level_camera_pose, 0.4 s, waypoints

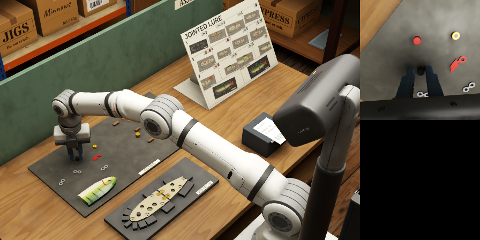R -342 1283 1289, 1 100 0, 99 -1 11, 19. Base. Camera 1312, 0 66 75, 100 0 0
R414821572501600500599499511019 B500500500

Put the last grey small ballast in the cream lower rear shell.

R415821572501600500599499511008
